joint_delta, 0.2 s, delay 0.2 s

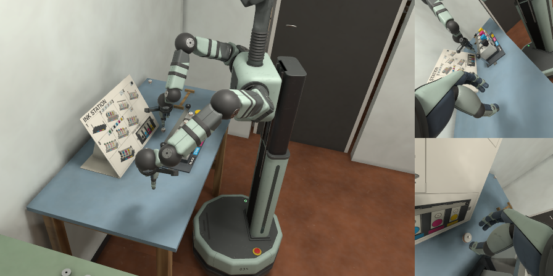R joints 116 -15 35 97 66 -27 94, 433 -127 884, 0 0 -100, 0 -100 0, 37, tips 12 14 105, 20 64 105, 5 64 105, -8 34 55. L joints 137 44 -16 73 -35 -73 -98, 453 429 1011, 0 0 -100, 0 100 0, 39, tips 13 -14 105, 20 -65 105, 5 -65 105, -8 -34 56. Torso joints 760. Base. Camera 399 1325 1864, -11 -80 -59, -99 8 7

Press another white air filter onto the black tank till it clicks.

R431492483457504534502487t500509500i500493500m500492500r500500500 L501500499501500500500499t500500500i500500500m500500500r500500500 B500500500
